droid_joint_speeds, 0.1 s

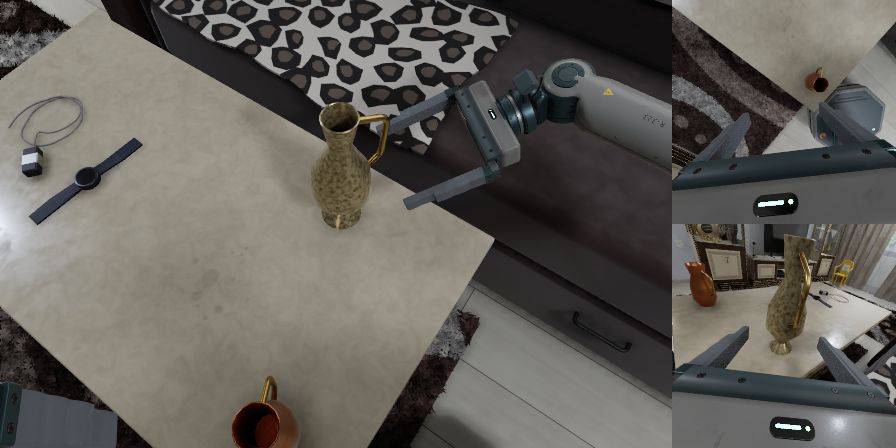R joints 66 15 -77 48 -39 61 -91, 735 76 613, -8 94 -34, 100 9 0, 128. L joints 2 115 13 123 118 -88 35, 393 457 869, 0 0 -100, 0 -100 0, 128. Torso joints 424. Camera 349 226 1206, 45 -6 -89, -17 -99 -2

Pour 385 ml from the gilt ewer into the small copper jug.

[-0.05, -0.28, 0.00, -0.23, -0.05, -0.08, -0.05, 0.00, 0.00, 0.00, 0.00, 0.00, 0.00, 0.00, 0.00, 0.00, 0.000]
